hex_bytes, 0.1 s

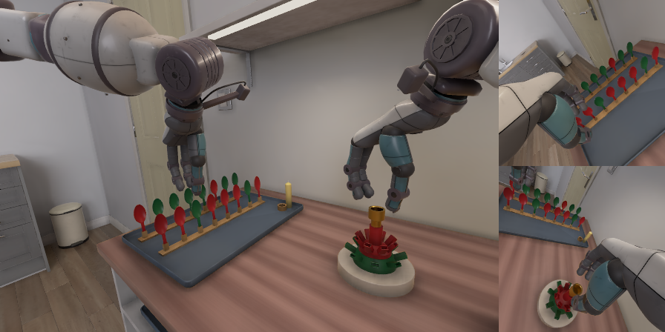R 218 163 412, 0 100 0, -30 0 96, 45, tips 21 25 153, 34 90 154, 9 91 154. L -142 150 514, -1 100 0, 61 0 -79, 38, tips 22 -29 153, 34 -87 154, 9 -87 155. Base. Camera 323, -2 23 97, 100 7 0

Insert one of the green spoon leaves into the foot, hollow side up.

8008008008008008009EB80080080080080080080080080087C72086F804801757AE8800800800800800800800800800800800800
